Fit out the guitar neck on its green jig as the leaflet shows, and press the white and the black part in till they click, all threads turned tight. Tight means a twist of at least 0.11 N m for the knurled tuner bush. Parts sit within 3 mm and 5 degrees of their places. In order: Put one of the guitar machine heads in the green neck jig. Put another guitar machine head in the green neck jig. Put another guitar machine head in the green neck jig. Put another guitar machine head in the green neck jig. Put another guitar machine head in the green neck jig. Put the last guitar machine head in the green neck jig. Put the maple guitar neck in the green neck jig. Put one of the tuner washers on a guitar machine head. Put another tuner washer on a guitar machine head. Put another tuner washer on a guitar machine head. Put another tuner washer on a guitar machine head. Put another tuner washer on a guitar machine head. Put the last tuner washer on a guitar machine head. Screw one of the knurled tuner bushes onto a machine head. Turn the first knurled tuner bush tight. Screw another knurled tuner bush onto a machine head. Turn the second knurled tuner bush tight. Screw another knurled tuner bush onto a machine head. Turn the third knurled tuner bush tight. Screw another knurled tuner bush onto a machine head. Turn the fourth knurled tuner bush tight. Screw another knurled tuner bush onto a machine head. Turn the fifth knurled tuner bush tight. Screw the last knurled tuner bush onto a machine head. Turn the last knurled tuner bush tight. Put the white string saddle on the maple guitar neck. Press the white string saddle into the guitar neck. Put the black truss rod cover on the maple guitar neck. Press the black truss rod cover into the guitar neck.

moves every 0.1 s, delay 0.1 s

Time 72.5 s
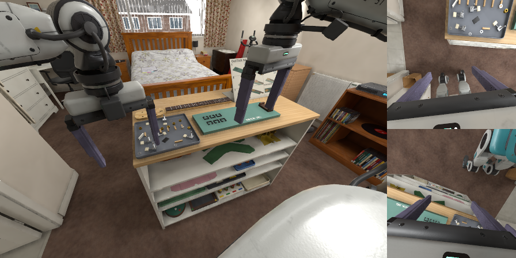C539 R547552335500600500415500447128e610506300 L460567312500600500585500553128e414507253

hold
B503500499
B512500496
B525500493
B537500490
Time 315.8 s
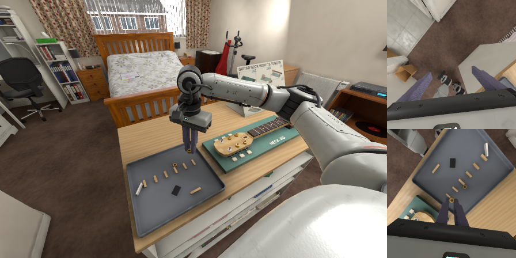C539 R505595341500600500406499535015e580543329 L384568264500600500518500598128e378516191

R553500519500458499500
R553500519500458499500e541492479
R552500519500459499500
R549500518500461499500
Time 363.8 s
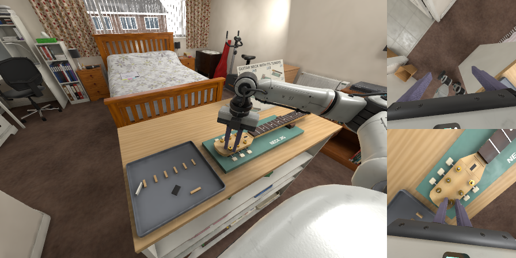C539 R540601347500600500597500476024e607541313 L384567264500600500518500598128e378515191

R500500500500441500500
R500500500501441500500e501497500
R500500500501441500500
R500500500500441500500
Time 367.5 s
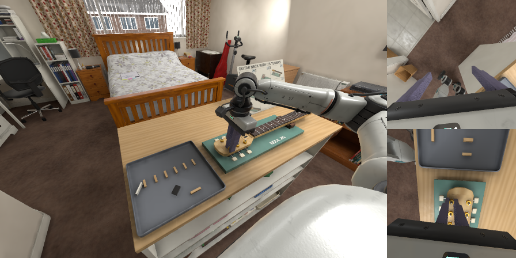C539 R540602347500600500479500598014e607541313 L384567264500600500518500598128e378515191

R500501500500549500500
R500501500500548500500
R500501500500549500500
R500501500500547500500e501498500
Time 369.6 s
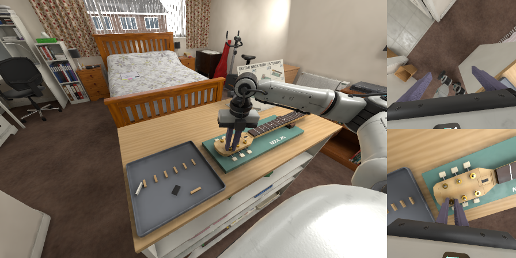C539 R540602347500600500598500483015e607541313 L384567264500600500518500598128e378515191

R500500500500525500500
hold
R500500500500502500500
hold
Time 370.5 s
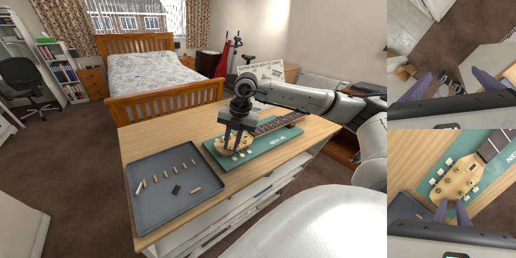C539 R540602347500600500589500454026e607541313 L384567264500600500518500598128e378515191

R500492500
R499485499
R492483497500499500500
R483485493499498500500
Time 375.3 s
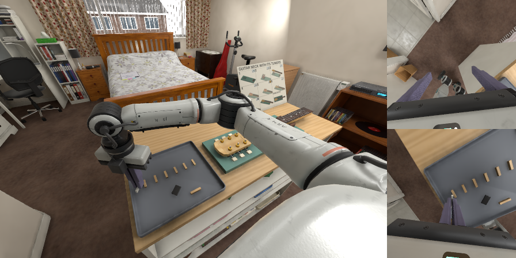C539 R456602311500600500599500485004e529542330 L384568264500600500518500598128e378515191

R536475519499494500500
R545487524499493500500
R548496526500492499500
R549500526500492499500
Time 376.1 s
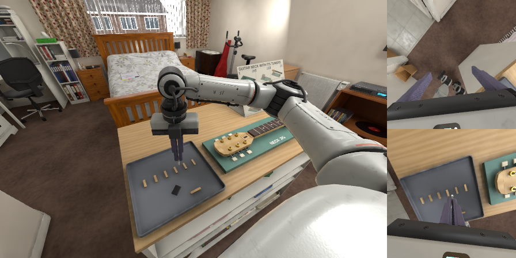C539 R494593331499600500600501507004e571540332 L384567264501600500518500598128e378515191

R549500526500492499500
R549500526500492500500
R549500527500492500500
R549500527500492499500
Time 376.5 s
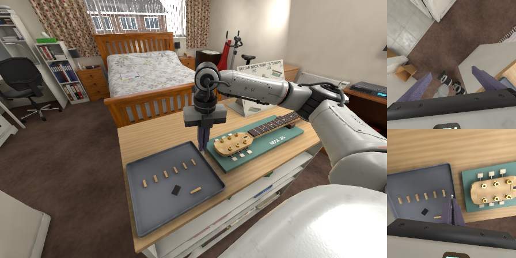C539 R516593342499600500598501519004e590540325 L384568264501600500518500598128e378515191

R549500526500492499500
R549500526501492500500
R549500526501492500500
R550500527500492499500
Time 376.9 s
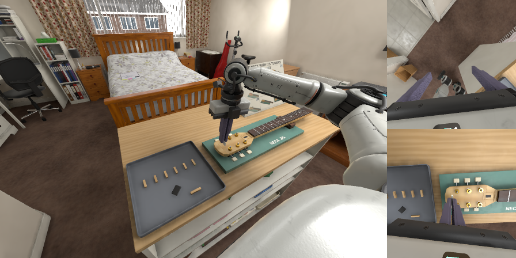C539 R538593353499600500595501531004e604539316 L384568264500600500518500598128e378515191

R549500527500492499500
R548500526501492500500
R546501524501493500500
R536503519500494499500
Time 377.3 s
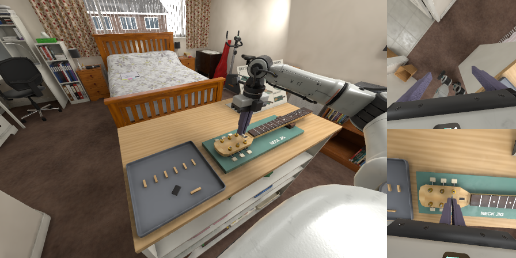C539 R559593364499600500591501541004e611538310 L384568264500600500518500598128e378515191

R524506514500496499500
R512504507
R504501502
R500500500
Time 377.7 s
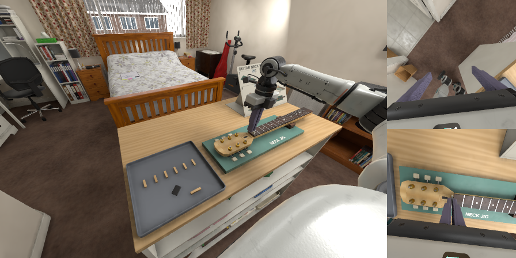C539 R568595369500600499589500546004e611539309 L384567264500600500518500598128e378515191

hold
hold
R499503500500499500500
R499505500
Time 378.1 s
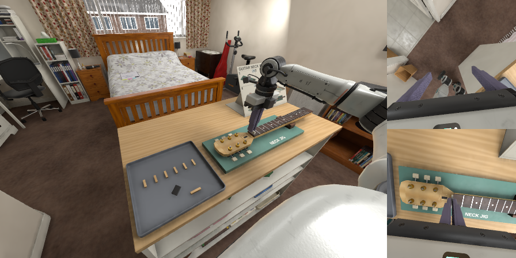C539 R568595369500600500589500546004e611539309 L384567264500600500518500598128e378515191

R500507501
R500508501
R501507501
R502504501501500500500
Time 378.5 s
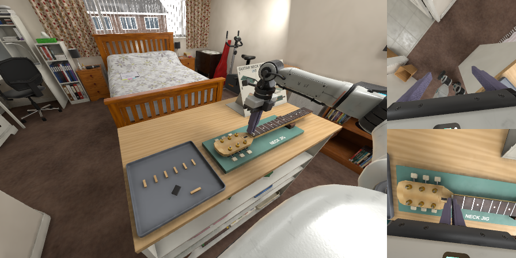C539 R568599370500600500589500546004e611539309 L384568264500600500518500598128e378515191

R502503501
R501503500
R500503500
R500503500
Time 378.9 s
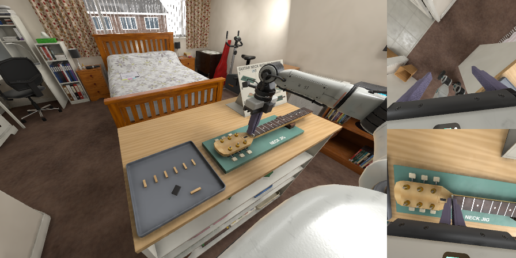C539 R569600370500600500589500546004e612539309 L384568264500600500518500598128e378515191

R500502500
hold
hold
R500501500500500500510
R500501500500500500508
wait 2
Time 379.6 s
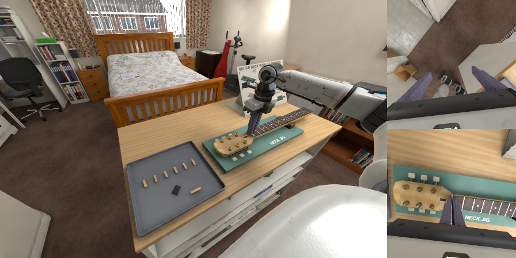C539 R569600370500600500589500546007e612539309 L384568264500600500518500598128e378515191

hold
hold
R500499500
R500495499
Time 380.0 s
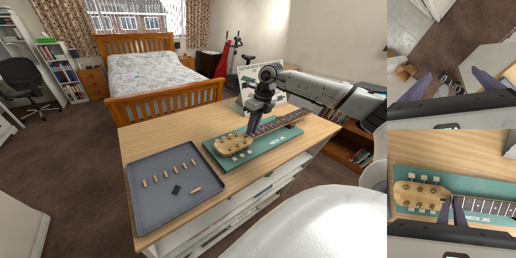C539 R569600370500600500589499547012e612539309 L384568264500600500518500598128e378515191

R500493498
hold
hold
R500501501500500500488
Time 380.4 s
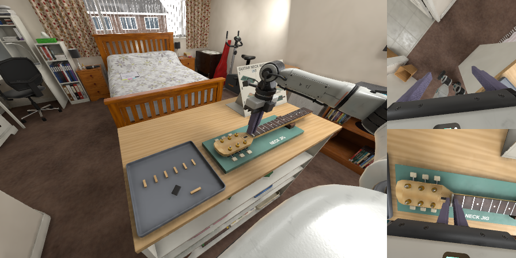C539 R569598369500600500589500547012e612539308 L384567264500600500518500598128e378515191

hold
R500500500
hold
hold
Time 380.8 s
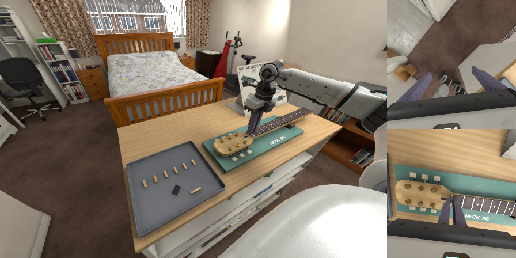C539 R569598369500600500589500547000e612539308 L384567264500600500518500598128e378515191

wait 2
R500504500
R500507500
R500509500
R501510500
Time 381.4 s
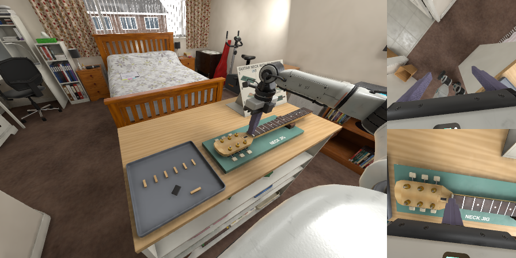C539 R569599370500600501589500546000e612539308 L384568264500600500518500598128e378515191

R501510500499500500500
hold
hold
R500503500
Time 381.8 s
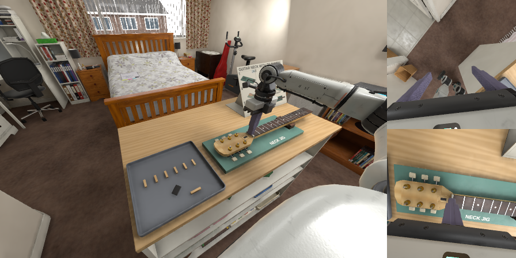C539 R569600370500600501589500546000e612539309 L384568264500600500518500598128e378515191

R499495499
R494488495500502500500
R486484489500505500534
R474490480500508500500
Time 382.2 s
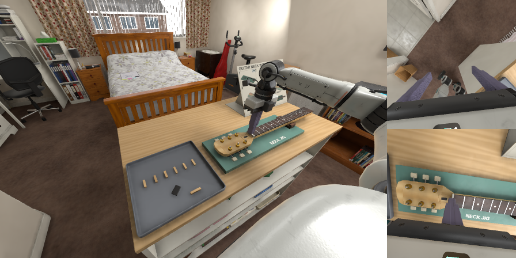C539 R567596368500600500590500544000e612539309 L384567264500600500518500598128e378515191

R462497473500511500500
R457500468500513500500e493498507 Le500501500
R455500466499514501500
R455499466499514501500
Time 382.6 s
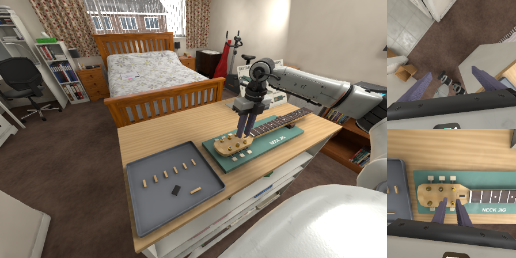C539 R550594356500600501596499529034e609538312 L384567264500600500518500598128e378515191

R455500466499514500500
R455500467500514500500
R455500467500514501500
R456501466499514501500
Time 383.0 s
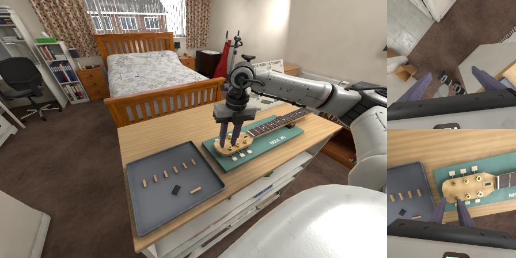C539 R531594341501600501600499508034e599540320 L384567264500600500518500598128e378515191

R456501466499514500500e466501521
R455500467499514500500e460499521
R455500467500514501500
R456501466500514501500
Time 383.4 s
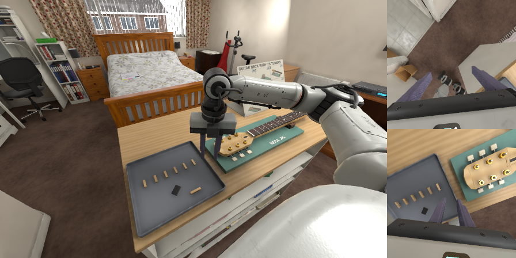C539 R511594327501600500599499487034e582540329 L384567264500600500518500598128e378515191

R456502467500514501500
R457511469499514500500
R462521472499512500500
R474527481500508501500
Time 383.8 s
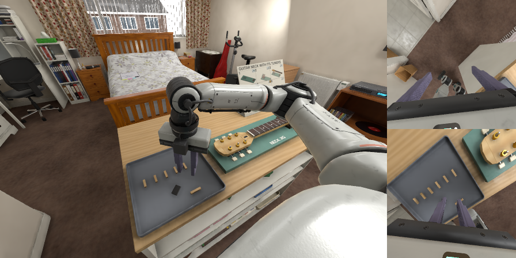C539 R492598313501600500595499467034e560543334 L384567264500600500518500598128e378515191

R487528490500505501500
R495519496
R499508499
hold
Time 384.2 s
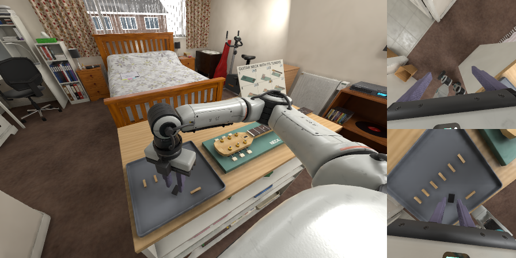C539 R486607309501600500592500461034e557547333 L384567264500600500518500598128e378515191

hold
hold
R500503501
R501506501
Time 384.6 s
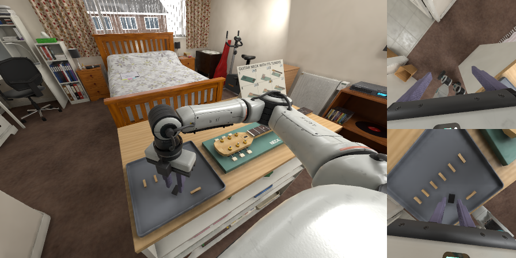C539 R486607309500600500592500461034e557547333 L384567264500600500518500598128e378515191

R501511501
R500514501
R500511501
R500505500500500500466
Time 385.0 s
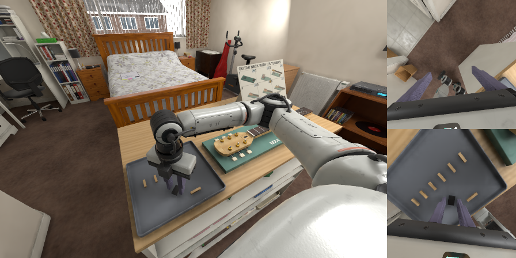C539 R487612309500600500592500462034e558550333 L384567264500600500518500598128e378515191

R500502500
hold
hold
hold
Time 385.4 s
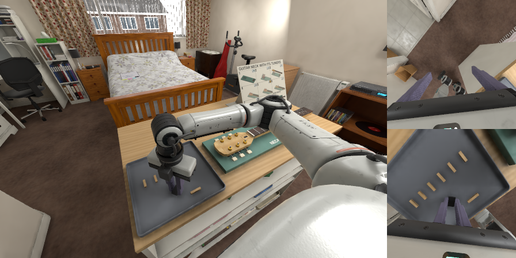C539 R487613309500600500592500462021e558550333 L384567264500600500518500598128e378515191

hold
hold
R500493500e500494501
R501484500e501487502
R503471502500501500500e503484502
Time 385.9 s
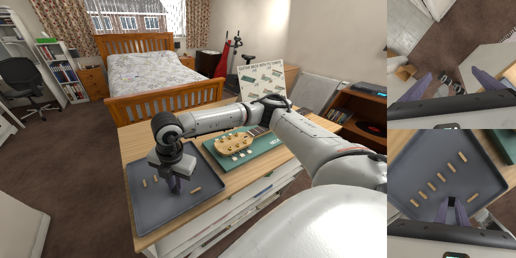C539 R487610309500600500592500461021e558547333 L384567264500600500518500598128e378515191

R508461506500502500500
R520465516500505500500
R533476525499509500500
R541488531499511500500
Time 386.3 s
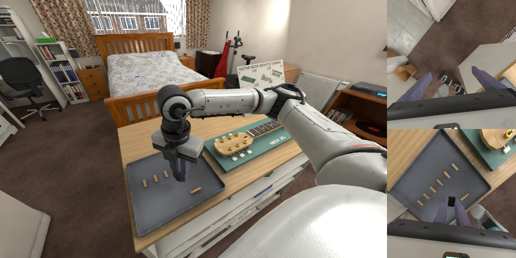C539 R495596316499600500589501454021e568541333 L384568264500600500518500598128e378515191

R544496533500511499500
R544500533500511499500
R544501534500512499500
R544501534501512499500
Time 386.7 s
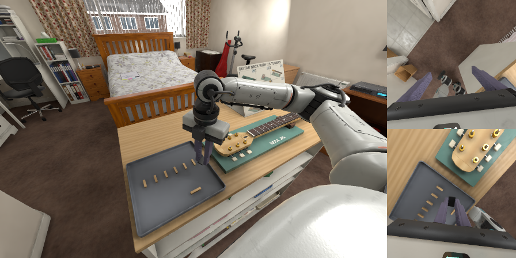C539 R515595330499600499580500439021e589540326 L384567264500600500518500598128e378515191

R544500534501512500500
R544500534500512500500
R544500534500511499500
R544500534501511499500
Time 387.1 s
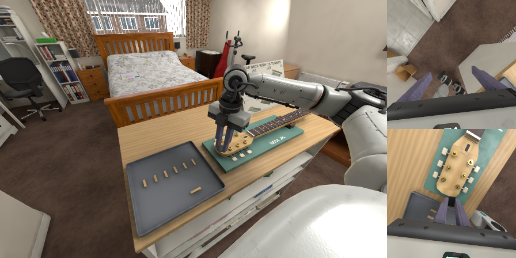C539 R534595345499600499568500426021e603540317 L384567264500600500518500598128e378515191

R544500534501512499500
R544500534500512500500
R543501534500511500500
R538503530501510499500
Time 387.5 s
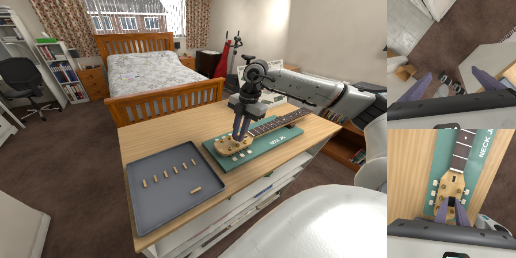C539 R553595359499600499554500416021e610539311 L384567264500600500518500598128e378515191

R531504523501508499500
R518502514501505499500
R507501506
hold
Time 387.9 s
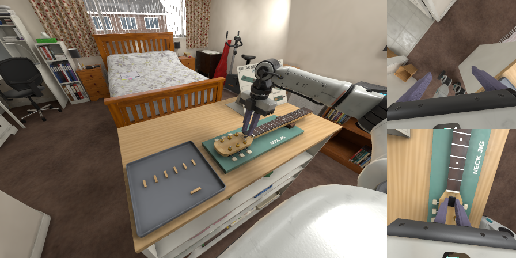C539 R562596366500600500546500411021e611539310 L384567264500600500518500598128e378515191

hold
R500500500
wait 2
R500503500
R500506500
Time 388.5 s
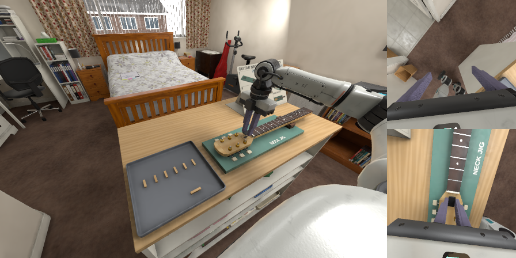C539 R562596366500600500547500412021e611539310 L384567264500600500518500598128e378515191

R500508500500501500500
R500508500
R500508500
R500507500
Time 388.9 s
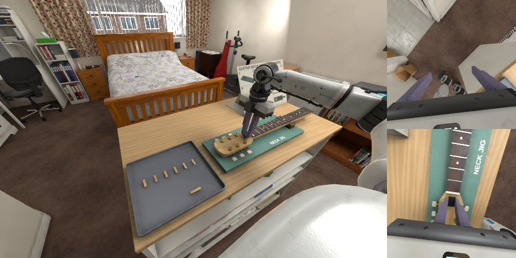C539 R563600366500600500546500411021e611539309 L384567264500600500518500598128e378515191

R500506500
R500504500
R500502500
hold
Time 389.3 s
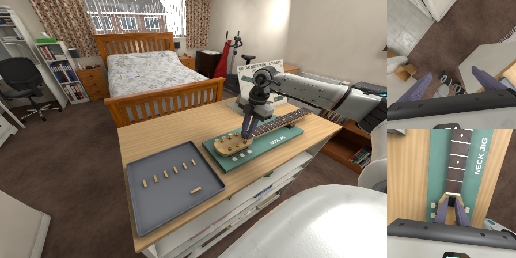C539 R563602366500600500546500411021e611539309 L384567264500600500518500598128e378515191

hold
R500501500500500500510
R500501500500500500508
hold
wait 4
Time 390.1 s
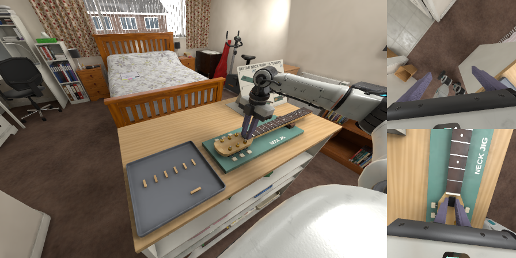C539 R563602366500600500546500411029e612539309 L384567264500600500518500598128e378515191

hold
R499498500
R499495500
R500494500
hold
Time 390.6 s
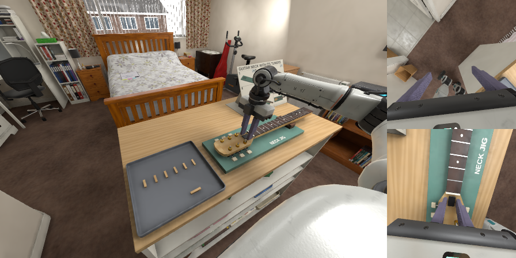C539 R562601366500600500546500411029e611539309 L384567264500600500518500598128e378515191

hold
R500500500500500500471
hold
hold
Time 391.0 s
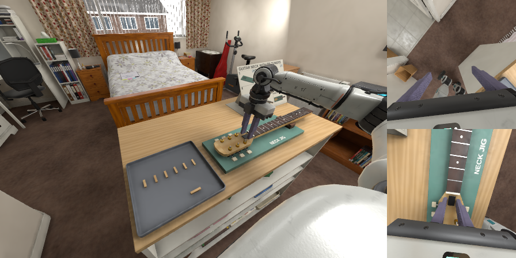C539 R562600366500600500546500411019e611539309 L384567264500600500518500598128e378515191

hold
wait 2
R500501500
R500504500
R500507500
